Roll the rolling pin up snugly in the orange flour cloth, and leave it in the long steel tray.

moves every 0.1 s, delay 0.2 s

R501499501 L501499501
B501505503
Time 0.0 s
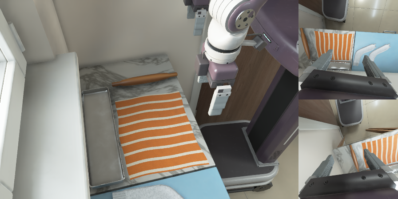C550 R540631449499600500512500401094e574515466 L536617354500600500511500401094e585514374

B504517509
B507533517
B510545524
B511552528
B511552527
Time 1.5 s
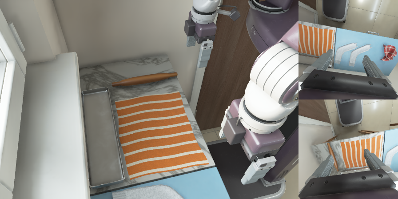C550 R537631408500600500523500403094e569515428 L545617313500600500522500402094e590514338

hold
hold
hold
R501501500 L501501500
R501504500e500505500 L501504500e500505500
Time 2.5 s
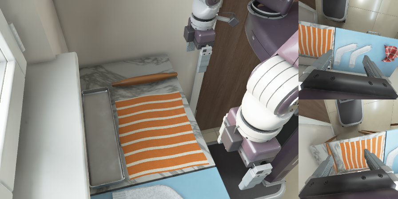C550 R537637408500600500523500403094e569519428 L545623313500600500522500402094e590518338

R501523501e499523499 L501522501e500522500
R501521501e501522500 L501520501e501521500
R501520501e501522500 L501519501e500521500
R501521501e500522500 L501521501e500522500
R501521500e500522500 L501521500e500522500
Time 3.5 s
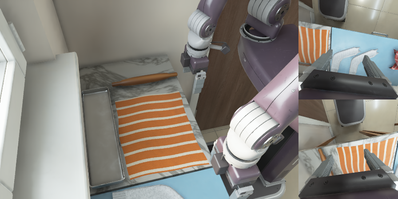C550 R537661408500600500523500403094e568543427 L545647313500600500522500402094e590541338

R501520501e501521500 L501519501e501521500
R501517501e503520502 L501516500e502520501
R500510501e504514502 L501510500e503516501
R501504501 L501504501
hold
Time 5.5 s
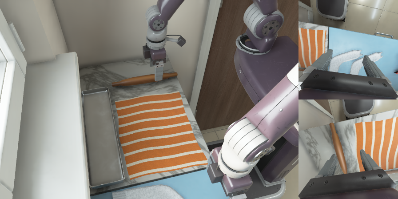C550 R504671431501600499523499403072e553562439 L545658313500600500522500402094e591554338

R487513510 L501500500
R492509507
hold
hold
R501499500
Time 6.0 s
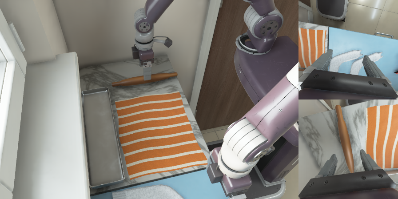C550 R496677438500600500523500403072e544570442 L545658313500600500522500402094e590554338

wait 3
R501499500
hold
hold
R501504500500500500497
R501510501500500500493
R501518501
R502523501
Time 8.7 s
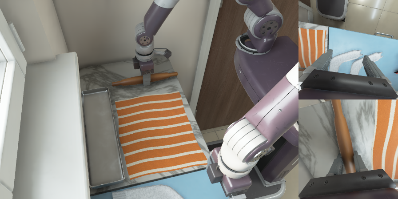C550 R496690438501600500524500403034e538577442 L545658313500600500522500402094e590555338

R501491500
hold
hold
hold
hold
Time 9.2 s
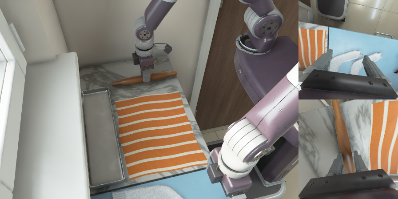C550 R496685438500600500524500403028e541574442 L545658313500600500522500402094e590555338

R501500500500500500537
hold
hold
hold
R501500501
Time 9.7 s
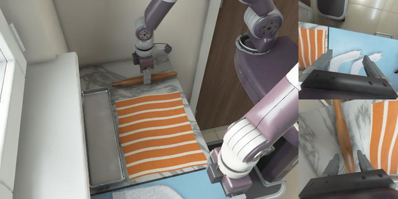C550 R496685438500600500524500403060e541574442 L545658313500600500522500402094e590555338

R501503501
R501507500500499500500
R501512500
R501514500500499501500
R501511500
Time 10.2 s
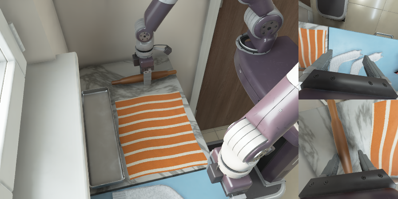C550 R496687438501600500525500403060e540575442 L545658313500600500522500402094e590555338

R501507500
hold
R501500500
R501499500500499500462
hold
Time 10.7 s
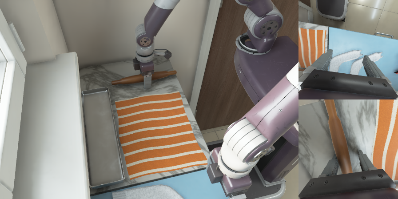C550 R496692438500600500525500403060e538578442 L545658313500600500522500402094e590555338

hold
hold
hold
R501495500
R501491500
R501487500
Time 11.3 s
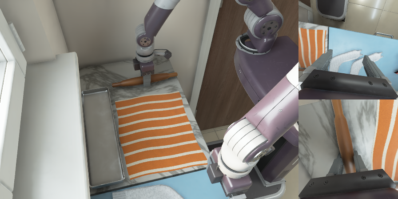C550 R496691438500600500526500404034e538578442 L545658313500600500522500402094e590555338

R501485500
R500486500
R500491500
R501495501
R501498501
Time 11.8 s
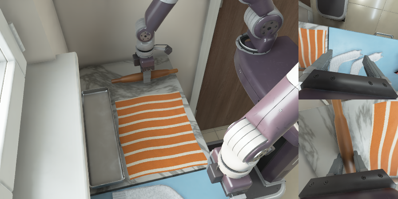C550 R496685438500600500526500404034e540575442 L545658313500600500522500402094e590554338

hold
hold
R502498496500498500500 L501500502500502500500
R504496491500495500500 L501500503500505500494
R507493484499490500500 L502501506500509500500
R509491478499485500500 L502503508500512500490
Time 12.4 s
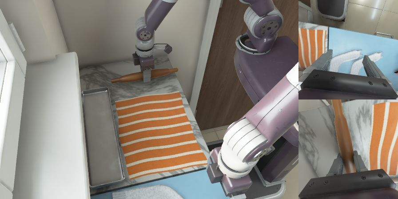C550 R496685437500600500527500404034e541574442 L545658313500600500521500402094e590555338

R510491474500482500500 L502504510500514500500
R510492474500482500500 L502504510500516500495
R510492474499482500500 L502504511500516500500
R510493474499482500500 L503505511500516500495
R510496474500481500500 L502505511500517500500
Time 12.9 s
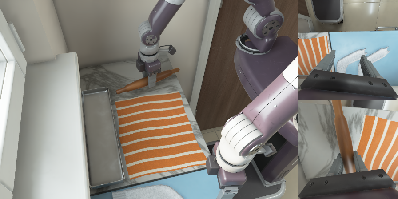C550 R501682426500600500551500414034e545571436 L545660317500600500499500400078e590555340

R510498475500481500500 L502504511501517501495
R509499477500481500500 L502504511501516500500
R509499478499482500500 L502504511500516500495
R509499478499482500500 L502504512500517500500
R508500479499482500500 L502504511500516500495
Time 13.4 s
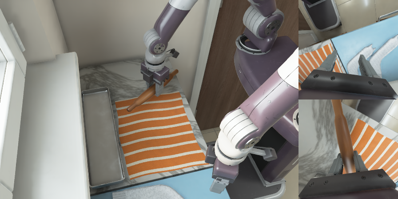C550 R506680413500600501577501436034e548570428 L546663323500600500470500405068e590555342

R508500480500481500500 L502504511500516500500
R508501480500481500500 L502504511500517500495
R508501479500481500500 L502504511500517500500
R508502479499482500500 L502504511501516500495
R508503480499482500500 L502504511501516501500
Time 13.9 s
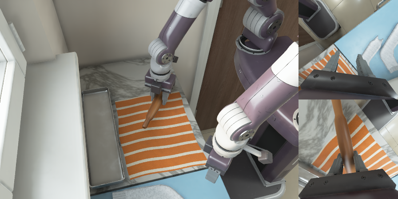C550 R510681402500600500594500465034e550570422 L546666328500600500443500418053e589555344

R508504480500482500500 L502505512500516501495
R509504479500481500500 L502504512500516500500
R509505478499482500500 L502504511500517500495
R509506479499483500500 L502504511500517500500
R508508480500485500500 L502504511500516500495
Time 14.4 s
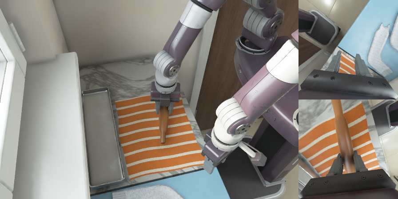C550 R514683390500600501600500499034e552573415 L546668334500600500421500438043e588556346

R506511484500489500500 L502504511500516500500
R504515490499494500500 L502504511500515500497
R502514495499497500500 L502503510501514500500
R501509499500499500520 L501503508501511500500
R501504500500500500500 L501502506500508500500
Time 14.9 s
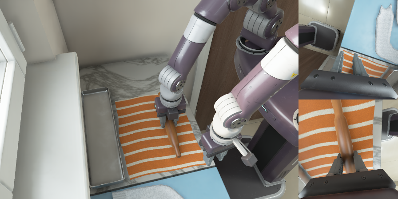C550 R517689381500600500598500521034e552578409 L547671339500600500407500464030e586556348

R501500501 L501501505500506500500
R500493504 L501501506
R499486509 L500503509
R500479520 L499507515
R502476531500500500491 L498511520
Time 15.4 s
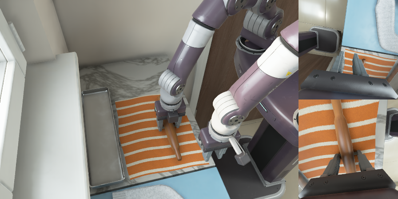C550 R517691381500600500597500522054e551579408 L547672342500600500403500478030e585557349

R508479541 L498516523
R516487546500500500484 L498521523
R525495545 L498523520500500501500
R532501541501500500494 L499522516
R531507533 L500519511
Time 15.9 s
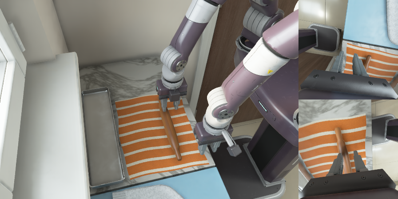C550 R520681397500600499597500522034e555568420 L546680352501600500403501477030e579561354

R525513525 L500516507
R516519516 L500513503
R507520508 L500510501
R502517503 L500507500
R501512501 L501506500
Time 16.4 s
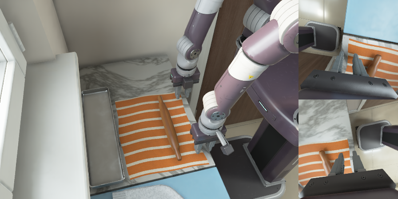C550 R532686413499600500597501522028e558565426 L545690357500600500403500477030e572568357

R501509500500500500500 L501505500
R502507500 L501504501
R501505500 L501505501
hold
hold
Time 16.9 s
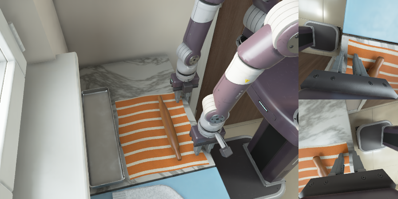C550 R532692414499600500597501522028e554570425 L545692358499600500403499477030e570570357

R500503500500500499493 L500503500500501499491
R498502499500500499486 L499502499500501499484
R498501499 L498502499
R498501499500500499495 L498502499500500499495
R497501500 L497502499
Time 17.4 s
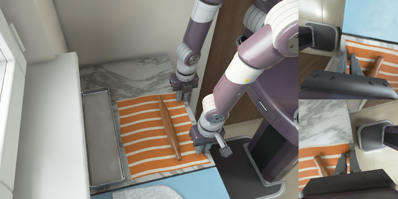C550 R532692414499600500598501522013e554570425 L544692357499600500402499478014e570570357

R496501500500500499495 L497502499500500499495
R496501499 L496502499
R497501499 L497502499
hold
L500502499
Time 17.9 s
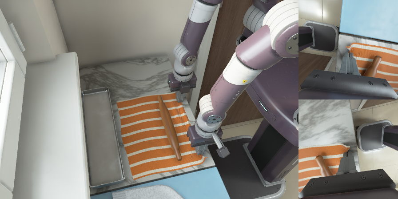C550 R530692413501600500597500522002e553570425 L543692357500600500402500478002e569571357

R499497500 L500498499
R499493500 L500494499
R498489500 L499489499
R499488500 L499488500
R499492500 L499491500
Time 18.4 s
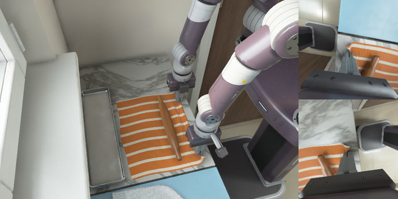C550 R529691413501600500597500522002e554569425 L542692357500600500402500478002e570570356

hold
hold
hold
R501499501
hold
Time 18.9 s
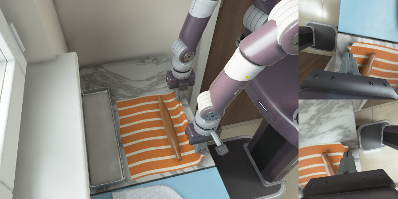C550 R528688413501600500597499522002e555568426 L541688357500600500402500478002e571568356

hold
R501499501 L502499500
hold
hold
hold
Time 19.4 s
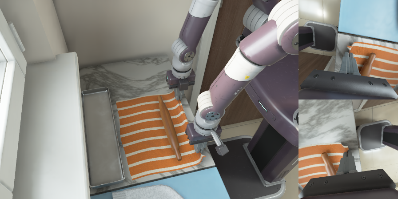C550 R528688413501600500597500522002e555567426 L541688357500600500402500478002e571568356

R497493499 L497493499
R492486498 L491486498
R481479496 L481479496
R471477494 L471477494
R463482492 L463482492
R460490491 L460490492
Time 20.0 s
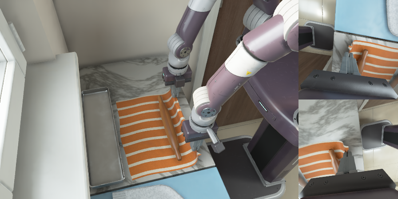C550 R523681412500600499597500522002e556565427 L536682356500600500402500478002e573566356

R463500491 L463500493
R468507492 L468506494
R477512495 L477511496
R485512497500500502514 L485512497500500501514
R492508498 L492508499
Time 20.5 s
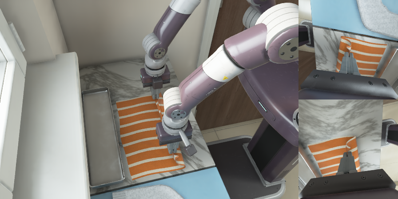C550 R504680407501600500597499522002e548571426 L517680351501600500402501478002e565571354

R496502498500500501540 L496502500500500501538
R502497498500500502540 L501497502500500502500
R507494497499500504540 L506495505499500504529
R514494494498500507540 L511494512498500507500
R518496490498500510532 L512496517498500510500
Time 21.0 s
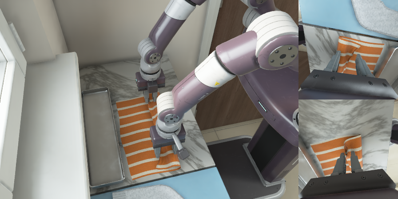C550 R501682406499600500597501522034e545574424 L514683351499600500402499478061e562575353

R517502490498500513500 L510501516497500513500
R512506490497500513500 L507506513497500513500
R506505493498500508500 L504505509499500509500
R503501497499500503500
hold
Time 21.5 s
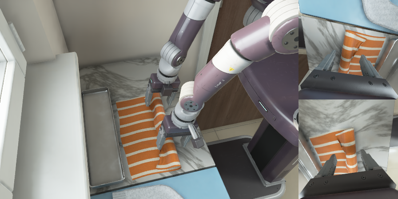C550 R509683401480598495595521522074e554569422 L518683359480598495405479478074e569569359

hold
R499506496500500503500 L498506494499500503500
R497512491499501506488 L496512490498501506488
R499513492 L498514492
R502510497499500502476 L501510497500501502465
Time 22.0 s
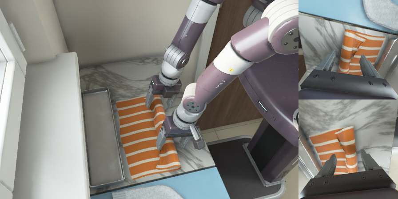C550 R508685399476597495595525521074e555570422 L517685357476597495406475478074e569570359

R505506500 L505506501
R506504502500500500482 L506504502500500500482
R505502502 L505502501
R503501501
L502501500
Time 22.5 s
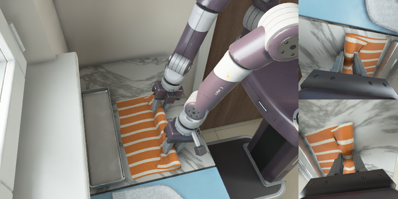C550 R509689398473596494594528521032e555574420 L518690356473596495406472480029e568574358

hold
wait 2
R503500501501501498500 L504499500500500498500
R507497502501500495500 L507497501500500495500
R512495503502500491500 L513495502501500491500
R519495505503500487500 L520495504503500487500
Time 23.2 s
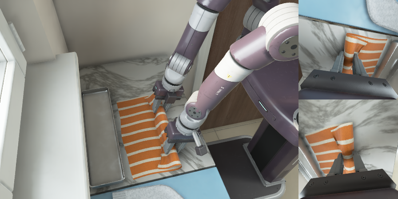C550 R510689398474596494594527521032e555574420 L519689357474596495406473479029e568573358

R525497506503500484500e497497499 L526497505503500484500e492494499
R528499506503500483500 L529499506503499483500
R525500505503500484500 L527501506503499484500
R521502504503500486500 L522503505503500486500
R515503503502500490500 L515503503503500490500
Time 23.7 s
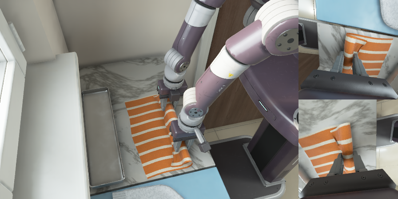C550 R519688400496600499597504522032e553571419 L529688359496600499403496478029e565570358

R510503502501500494500 L510503502502500494500
R506502501500500497512 L506502501501500497515
hold
hold
hold
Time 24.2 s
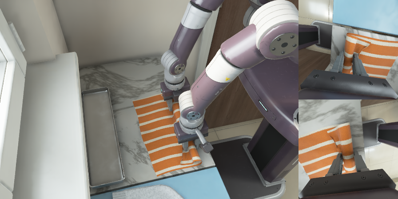C550 R526689402511599502597489523044e551573419 L536690360512599503403512478034e563572357

R500496501 L500496501
R499490503 L499490503499500501500
R499483505500500503500 L498483506499500504500
R498477507499500507500 L498476510499500507500
R501477505498500511485 L501477512498500511485
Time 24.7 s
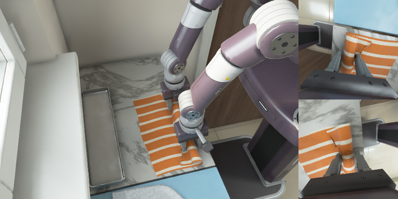C550 R526688402512599502597488523044e551572419 L536689361512599503403512478044e564571358

R507485502498500514500 L506485511496500514500
R512492498497500515477 L509493510496500514480
R514496496497500513500 L511496507497500513500
R513498496498500510493 L510498505498500510494
R511499496499500508500e511496497 L509499504499500508500
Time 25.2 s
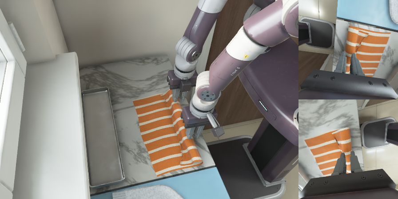C550 R528680404492600498597509522017e562562424 L537680366492600497403491477016e575562363

R513506498499500505500e507501496 L511506504500500505500e509501501
R518517501 L517517504500500502500
R516525503 L517525504
R509525502 L509524502
R497514500 L497513499
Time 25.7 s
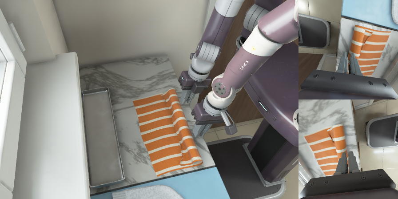C550 R535682403480598496595521522010e569563423 L542683368480598496405479478010e582563365

R486496497 L485496496
R477485495 L477486495
R473486495 L473487494
R469490494 L470490494
R468493493 L468493493
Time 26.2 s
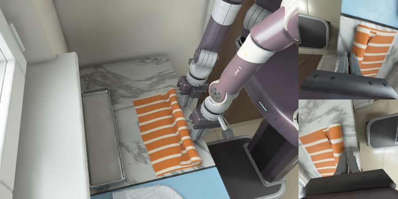C550 R532686402480598496595521522010e565566421 L539686368480598496405479478010e578566365

R467495493 L467495493
R466495493 L467495493
R483493496499500502500 L483493497500500502500
R512490502499500505500 L512490502499500505500
R534495507499500507500 L533495507498500507500
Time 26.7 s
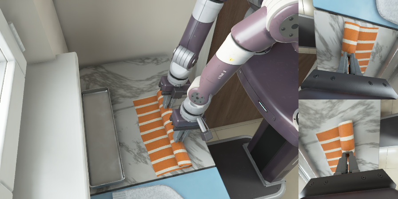C550 R515683398480598496595520522010e555566419 L523683364480598496405480478010e568566362

R539508508499500506500 L539508509498500506500
R528521506499500503500 L527521506499500503500
R511525503 L511525501500500501500
R496516500 L497515498
R486498497 L486497496
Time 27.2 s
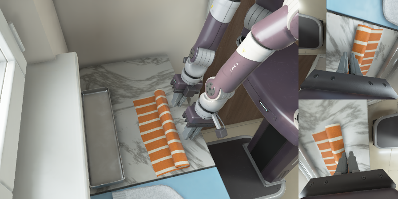C550 R526685401472596494593529522010e566568423 L534685367472596493407471478010e579568364

R479487496 L479487495
R474486495 L474487494
R470491494 L471491494
R468493493 L469493494
R467493493 L467493494
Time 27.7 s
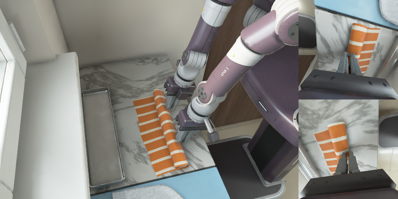C550 R518685399473596494594528522010e560568420 L526685365472596494407472478010e573568363

R467493493 L466493493
R481492496499500502500 L481492496500500502500
R509491502499500505500 L509491502499500504500
R527491505499500506500 L527491506499500506500
R522493504 L521493505
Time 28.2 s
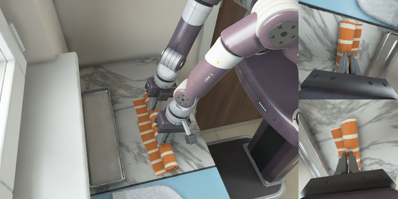C550 R503682396473596494594528521010e551568418 L510683361472596494407472478010e564568361

L508498502
R499502500500500500500
hold
hold
hold
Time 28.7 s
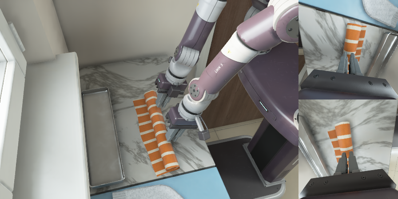C550 R510680397468594493592533521010e558566420 L517681363467594493408467478010e571566362

hold
hold
R500500499
hold
hold
